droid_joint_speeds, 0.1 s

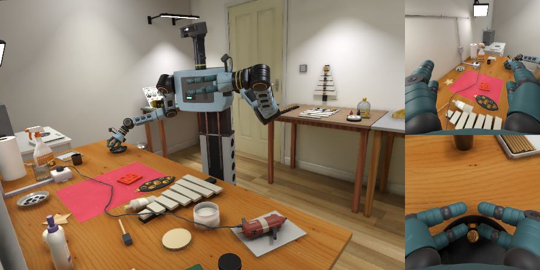R joints -44 18 57 91 79 -41 44, 213 -663 31, 67 -32 -67, -43 -90 0, 12, tips 19 -14 109, 19 14 109, -19 15 109, -19 -14 110. L joints 49 40 -5 80 -57 90 -143, 529 227 481, 13 -99 -7, -99 -12 -3, 112, tips 19 66 131, 19 -66 131, -19 -66 131, -19 66 131. Torso joints 756. Base. Camera 1319 653 568, -84 -45 -29, -45 89 -7

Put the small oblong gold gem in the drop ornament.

[0.09, 0.01, -0.05, -0.17, 0.06, 0.04, -0.16, 0.89, 0.000, 0.000, 0.000, 0.000, 0.000, 0.000, 0.000, 0.000, 0.000, 0.000, 0.000, 0.000, -0.01, 0.00, 0.01, 0.01, 0.00, 0.00, 0.01, 0.00, 0.000, 0.000, 0.000, 0.000, 0.000, 0.000, 0.000, 0.000, 0.000, 0.000, 0.000, 0.000, 0.000, 0.000, 0.000, 0.00]
